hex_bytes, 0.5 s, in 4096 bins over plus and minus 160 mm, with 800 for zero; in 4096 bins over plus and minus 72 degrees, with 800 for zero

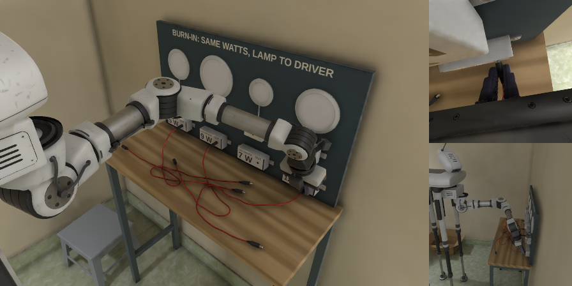R 261 616 690, 27 91 30, 74 0 -67, 10. Base. Camera 680, 0 55 83, 100 0 0

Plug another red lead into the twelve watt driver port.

7BA8017D3800800800FEC8067FE800
